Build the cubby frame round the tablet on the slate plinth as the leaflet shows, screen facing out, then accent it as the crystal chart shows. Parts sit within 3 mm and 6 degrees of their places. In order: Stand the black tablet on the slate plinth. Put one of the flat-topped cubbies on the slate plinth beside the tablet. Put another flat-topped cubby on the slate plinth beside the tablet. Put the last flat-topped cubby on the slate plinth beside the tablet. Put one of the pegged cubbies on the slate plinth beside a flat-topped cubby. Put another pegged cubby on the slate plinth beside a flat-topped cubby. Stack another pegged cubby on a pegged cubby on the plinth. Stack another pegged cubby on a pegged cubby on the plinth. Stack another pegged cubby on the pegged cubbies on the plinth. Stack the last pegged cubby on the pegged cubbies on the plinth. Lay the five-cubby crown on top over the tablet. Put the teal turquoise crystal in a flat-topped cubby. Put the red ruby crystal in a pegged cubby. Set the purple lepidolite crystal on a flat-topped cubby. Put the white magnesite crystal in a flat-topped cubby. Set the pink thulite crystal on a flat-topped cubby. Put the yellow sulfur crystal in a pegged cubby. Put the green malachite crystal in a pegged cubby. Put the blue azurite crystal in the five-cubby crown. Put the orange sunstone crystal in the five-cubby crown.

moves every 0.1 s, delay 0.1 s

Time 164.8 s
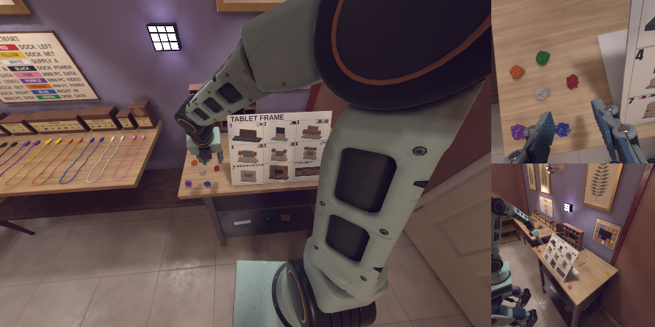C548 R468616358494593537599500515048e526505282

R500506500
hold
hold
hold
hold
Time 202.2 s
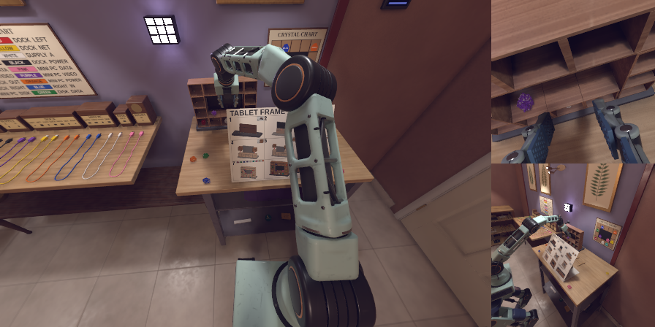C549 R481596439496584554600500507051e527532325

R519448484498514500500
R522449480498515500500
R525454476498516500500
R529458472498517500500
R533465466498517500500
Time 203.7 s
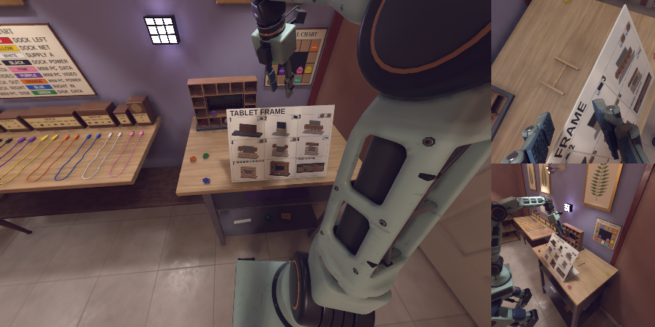C548 R535563384533590530566501425051e536502277

R540528465498517502500
R540530468498517502500
R540532470498517501500
R539534473498517502500
R540536475499517502500
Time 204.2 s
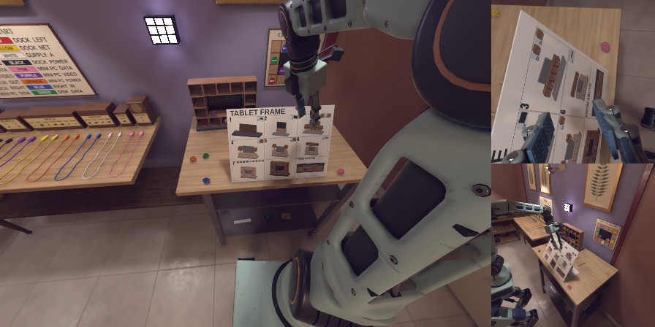C548 R557580366537591516539501408051e536501268

R540538479499515501500
R540540482499513501500
R539542488499509501500
R540542492500506501500
R540543498500504500500
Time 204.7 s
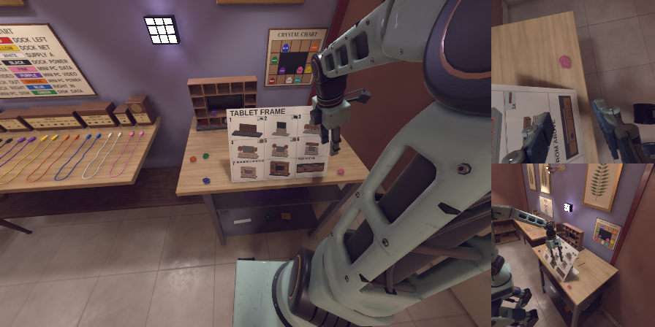C548 R579602357537593506516500401051e541502274

R539542504
R535538510
R530532512
R522523511e518510521
R514515508
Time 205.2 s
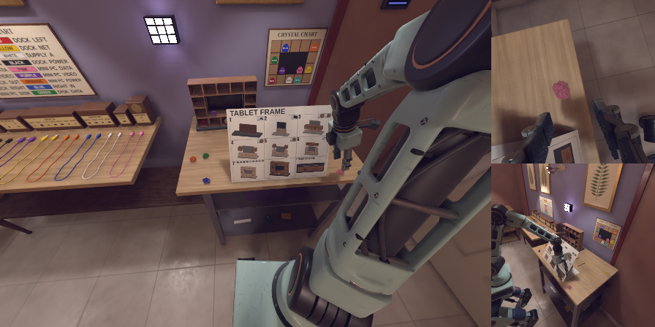C549 R597622360537593505514500401051e551507288

R506506505
R501502502
hold
hold
R502505501500493500500
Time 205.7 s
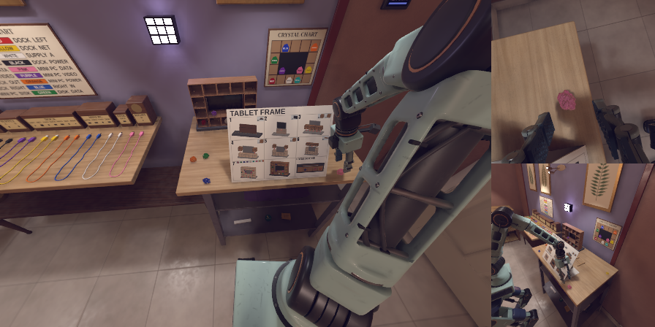C548 R600625361537593505514500401051e553508290

R505511502500485500500
R508516503500482500500
R508520503500481500500
R508523504500485500500
R507523503500490500500
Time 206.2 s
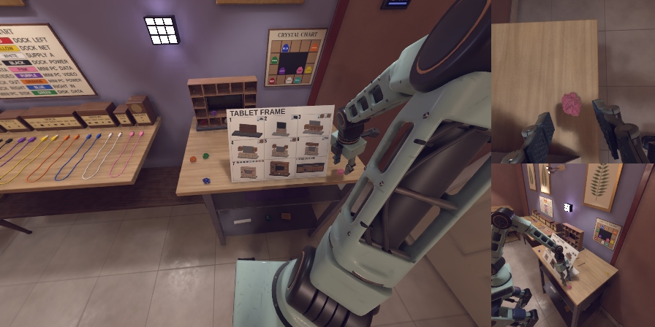C549 R603632363535593514538500408051e556509290

R506519503500495500500
R505515502
R503509502
R502505501501500500460
R501501500501500499460
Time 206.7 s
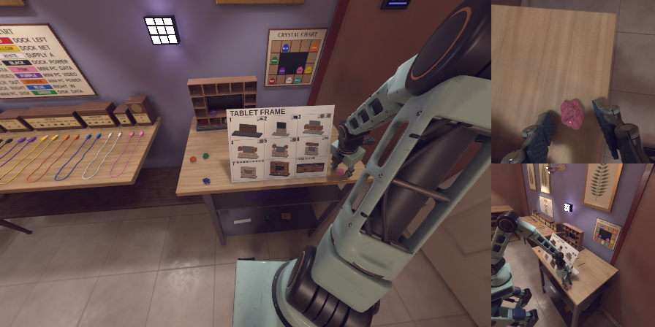C549 R605641364533593517547500412051e560513295

R500501500500500500460
R500501501
hold
hold
hold
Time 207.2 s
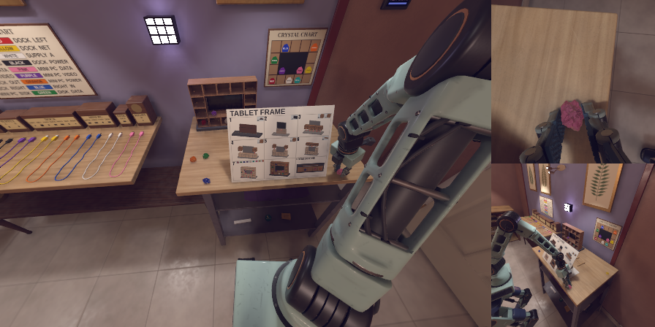C548 R606641364533593518547500412024e560513295

hold
R500491500
R500479500
R500465501
R500456502
R499448503
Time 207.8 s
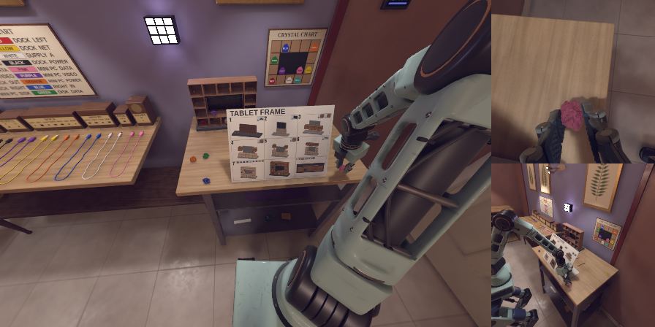C549 R606630364533593518547500412024e557509288

R498443504500499500500
R496441506500498499500
R493441507500497499500
R488442508501495498500
R484444509501494498500
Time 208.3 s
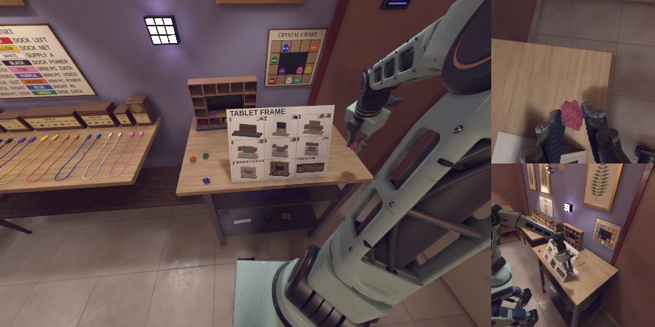C549 R603599367533592519550500413024e549503276

R478446510501493498500
R474449512502492498500
R468453513502491497500
R462458515502491497500
R456464517502491497500
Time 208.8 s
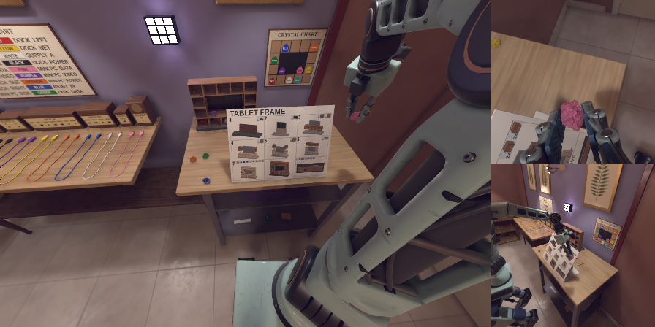C548 R589571373534590527562500422024e541501269

R452471518502491498500
R449478518503491498500
R446484520503491498500
R445490520503491498500
R444497522502491498500
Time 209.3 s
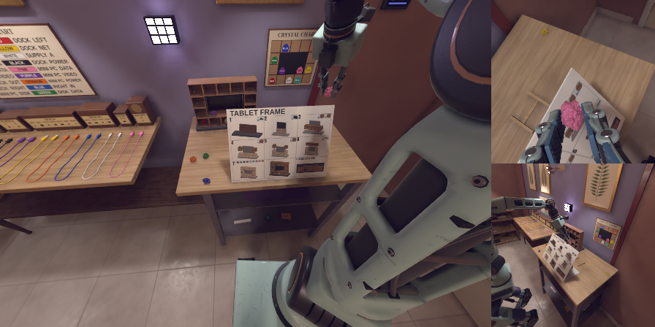C548 R562558383533587537575500433024e538501270

R444502522503491498500
R444506522503491498500e502504516
R445510521503491499500
R447514522503491499500
R446518524503490499500
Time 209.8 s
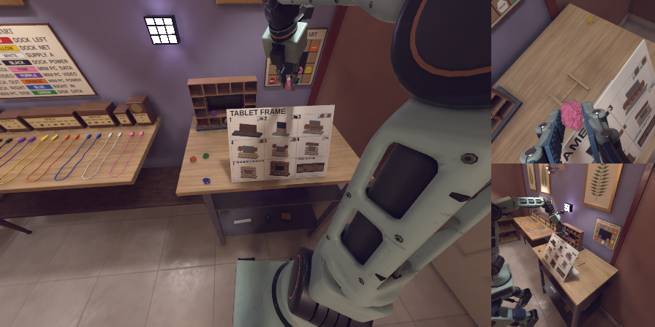C548 R531560395530584546585500447024e538503281

R448520524503491499500
R450523525504491499500
R452526525504491499500
R454529526504490499500
R458532527504491499500
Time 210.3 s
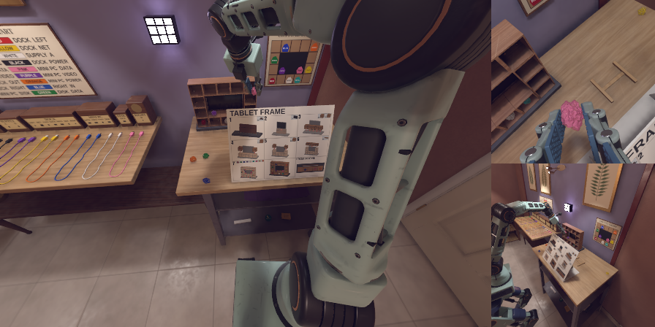C548 R503573408523580555592500462024e533510297

R461536528503492500500
R464538530503492500500
R471541531503494499500e488526534
R478543532502496500500
R487545534
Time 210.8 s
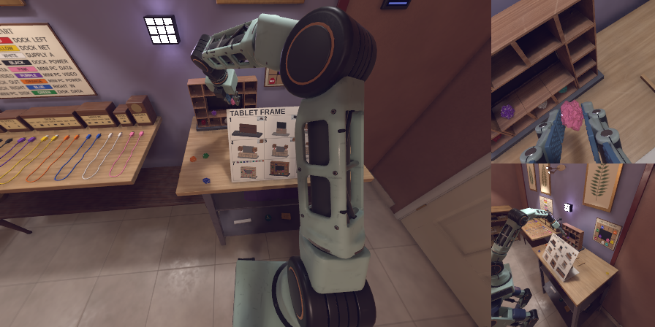C548 R485591422517577561596499473024e527520312

R496545535501499500500
R504542532
R510536529
R512525521
R511516514
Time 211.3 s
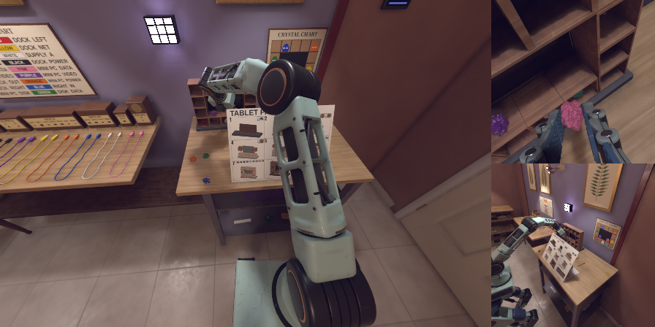C549 R483616441516577562597500475024e521539329

R507507507
hold
hold
hold
hold
hold
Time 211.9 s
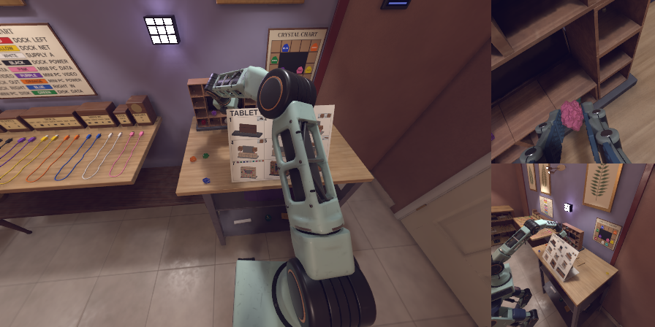C549 R485619443516577562597500475024e521540330

R502500507
R504501515
R505503521
R505503522
R504503518
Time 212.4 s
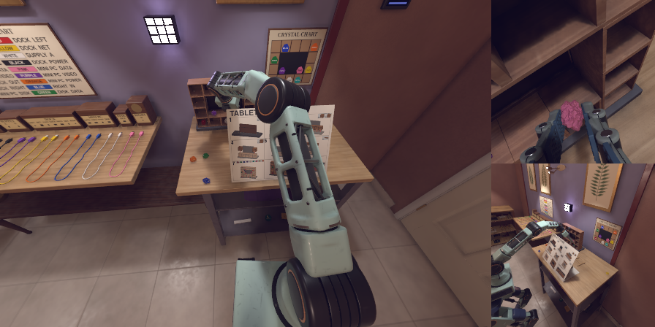C549 R487619451516577562597500475024e520548334

R504504514
R503504510
R502504506500501500510
R501502502500501500508
hold
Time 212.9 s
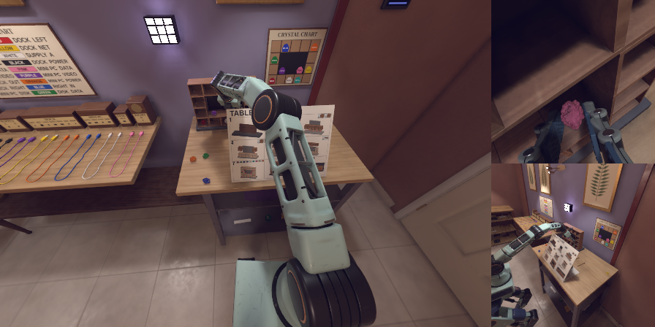C548 R488621456517577562597500474032e519553337

hold
hold
hold
R498494493
R496488485
R494485476e509473487
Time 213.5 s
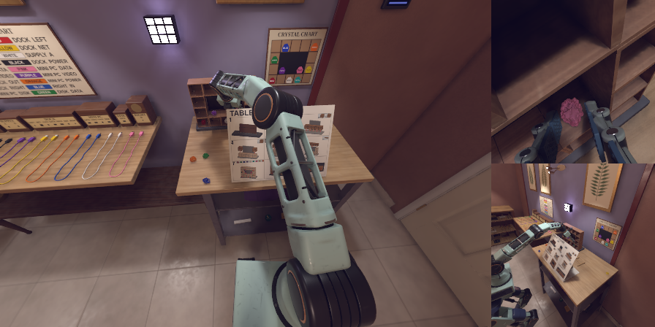C549 R487619453516577562597500475032e520549335

R493487471500499500509
R493479473
R494469478500500500514
R496467485
R498472491
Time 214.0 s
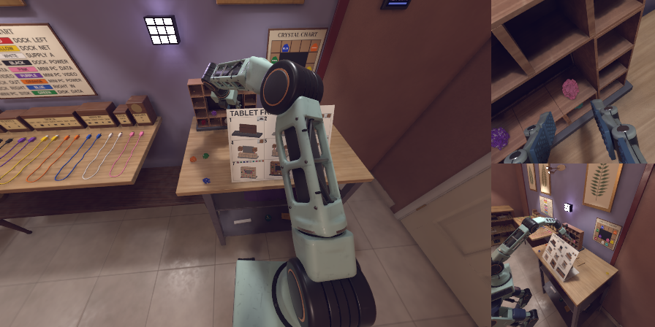C548 R484607441516576563597500475048e523536327

R499484496499500500500
R500494499
hold
hold
R505494499
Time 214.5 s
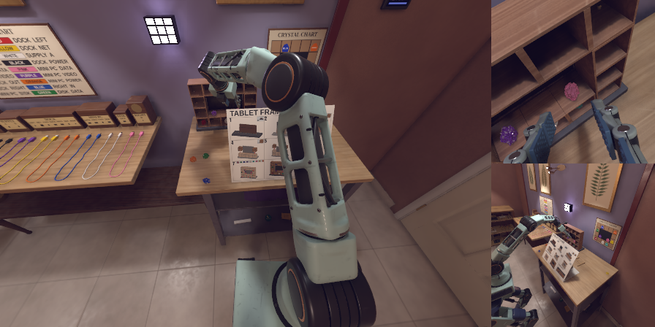C549 R484601439516577562597500475048e523533325

R513487497499502500500
R526486494498505501500
R537490493497507501500
R548497492496510501500e521492495
R554503491495513502500
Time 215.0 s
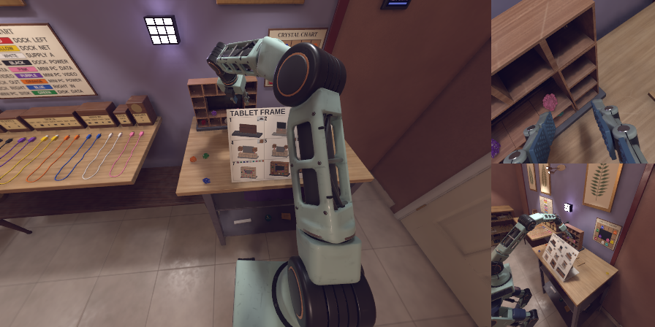C548 R500596436521579557594500465048e530528321

R556508491494515503500
R555509491494516503500
R556510491494517503500
R556512492495517503500
R556513493495516504500e520508505
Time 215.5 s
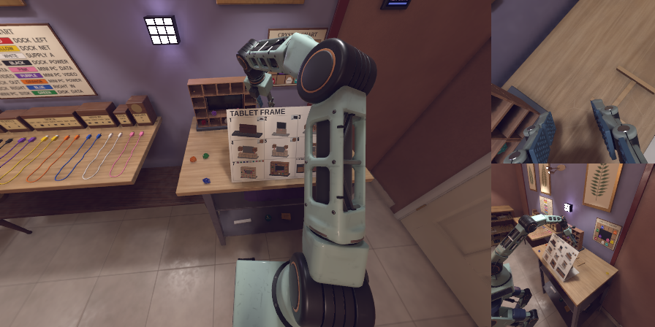C548 R530602431531586541579501439048e539528321

R556513493495516504500e522510507
R555515493495516504500
R554516494496516505500
R554517495496516505500
R554517496496516505500
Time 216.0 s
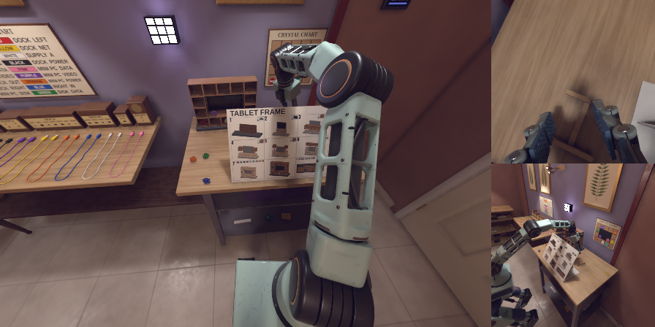C548 R560610428532592524557501418048e551534325

R553521498497514504500
R550523500498512504500
R542523503498509503500
R534522505499506501500
R522517507
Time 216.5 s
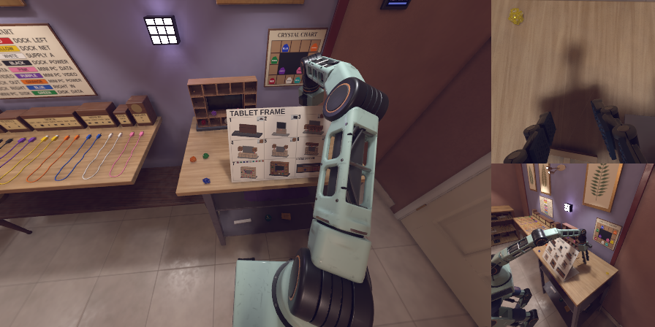C549 R585622428530595513540500408048e560548332

R513512506
R505506503500500500500
R501502501
hold
hold
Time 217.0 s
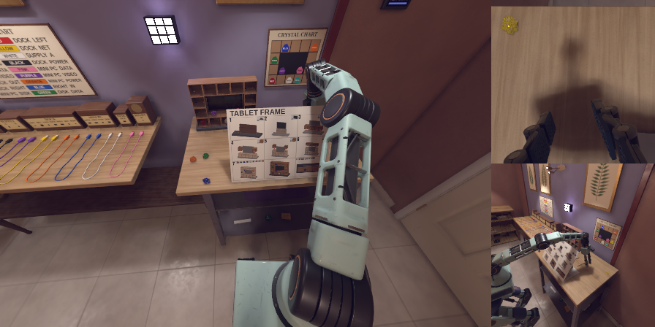C548 R589625430530595512539500408048e561552334

B501500500
B505496500
B512490500
B521482500
B529475500
B534470500
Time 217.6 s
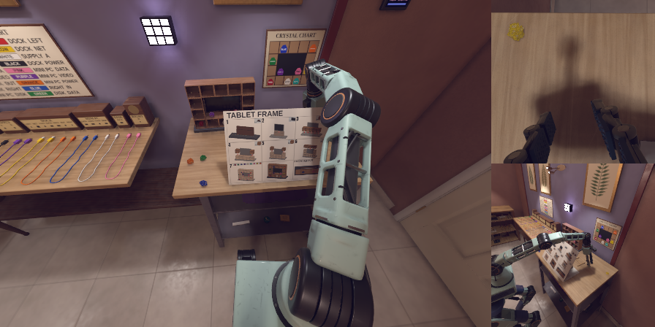C548 R589625430530594513539500408048e562552336

B537468500
B538468500
B537469500
B533472500
B528476500
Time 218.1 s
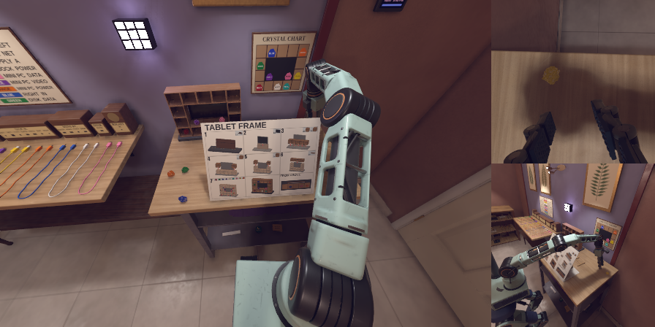C549 R589625430530595512539500408048e562552335

B520482500
B512489500
hold
hold
hold
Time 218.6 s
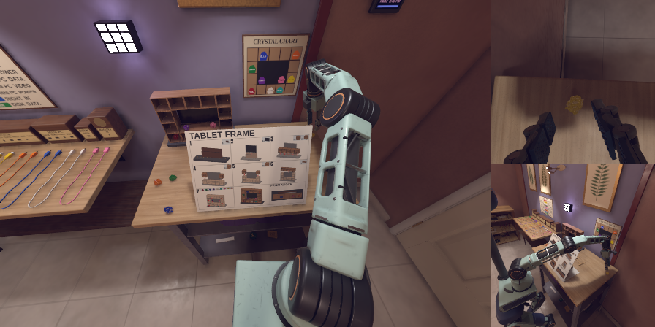C549 R589625430530595512539500408048e560552334

hold
hold
hold
R502499500500492500503
R503498499500483500500
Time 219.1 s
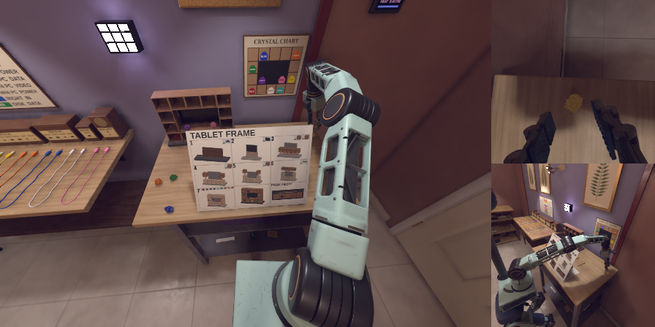C549 R589625430530595513540500409048e561552334

R505497498500477500500
R505497499500472500500
R505498500500469500500
R504498499500469501500
R504500498500468501500
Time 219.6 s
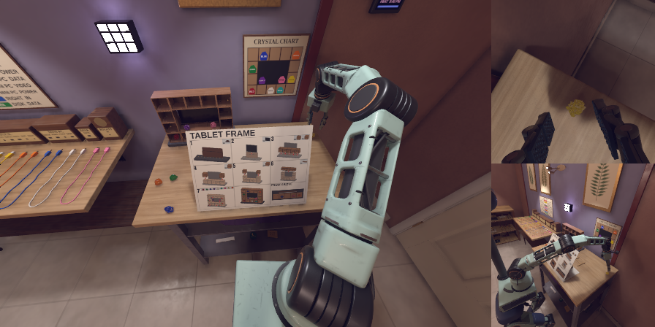C548 R591624430520595525579499439051e569544326

R505500499500468500500e526503487
R505500499500467500500
R505500498500468501500
R505501498500468500500
R505501499500468500500
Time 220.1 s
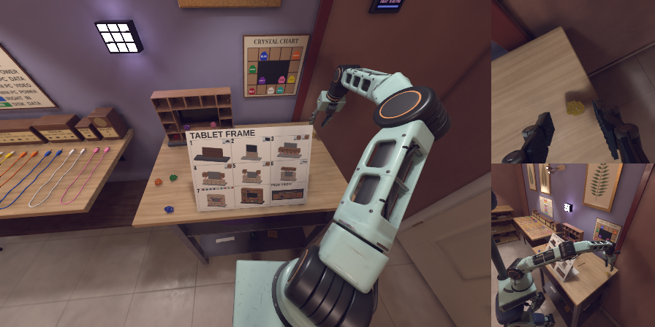C548 R594623429500595532600500501051e584547319

R504501499500467500500
R504502498500468500500
R504502498500472500500
R504503499500476500500
R503503499500482500500
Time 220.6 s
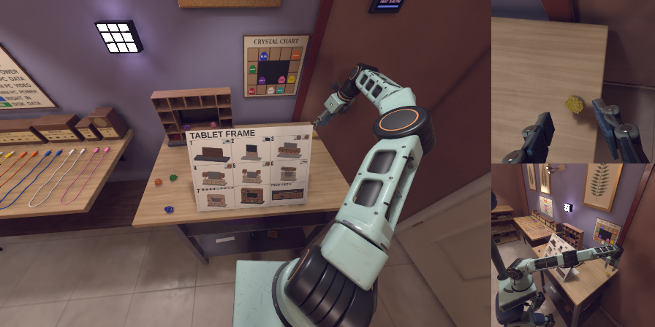C548 R596624428483595528585500553051e587559323

R502502499500489500500
R501501499500495500500
hold
hold
hold
hold
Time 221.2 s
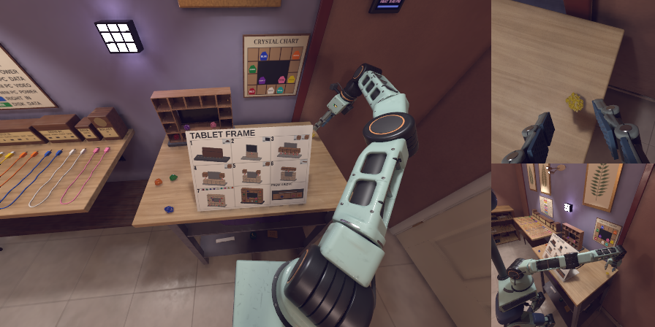C549 R597625428480594526579500561051e586563325

hold
R501500499
hold
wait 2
R499509501
R499519501
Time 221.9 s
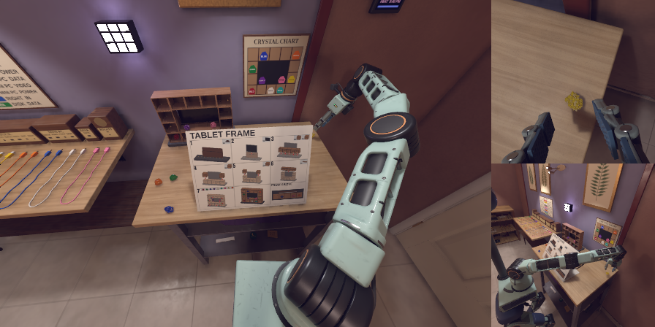C548 R597625427480594526579500561051e587563325

R499526502
R499528502
R498525503
R498520503e503512502
R498512503
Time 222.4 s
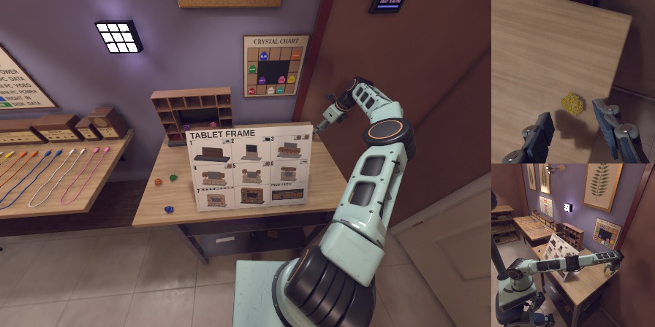C549 R596639428480595526579500561051e589568326

R500506501
R500502501
hold
R500500500
R500500500500500500460
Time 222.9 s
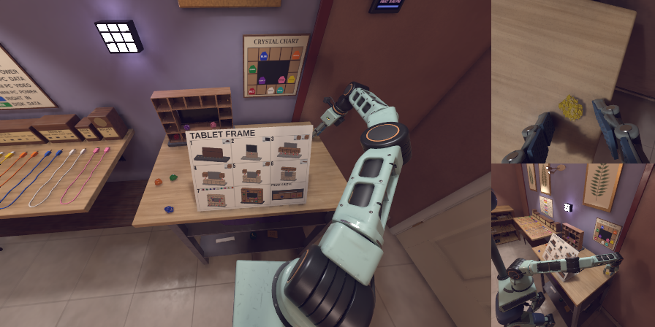C549 R596641429480594526579500561051e589570326

R500500500
hold
hold
hold
hold
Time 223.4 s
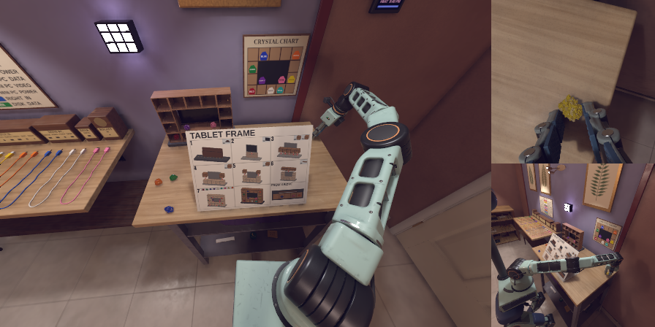C548 R596641429480594526579500561026e589570326

hold
hold
R498492500
R495483499
R486475497500501500500
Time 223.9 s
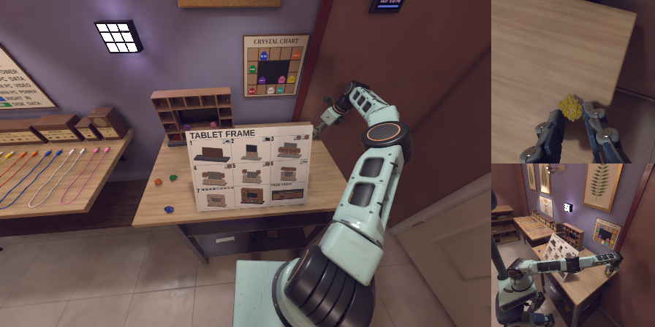C549 R595638429480594526579500561025e588567325

R475474494501502500500
R463474491502504501500
R454477488503506503500
R449481487503507503500e500463476
R446484486503507503500
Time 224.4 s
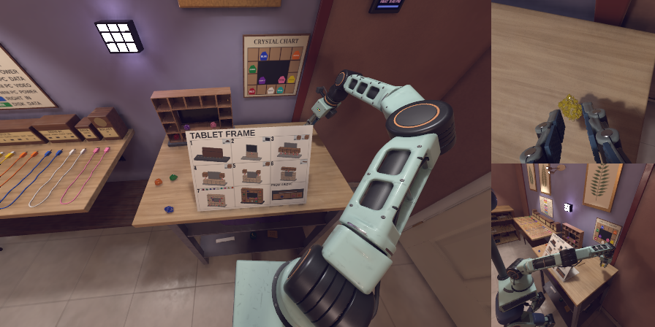C549 R577626425481593531584499555025e589551317

R445487485504507503500
R444488485504508503500
R444490485504508503500
R443491486504508503500
R444493486504508503500e469472490
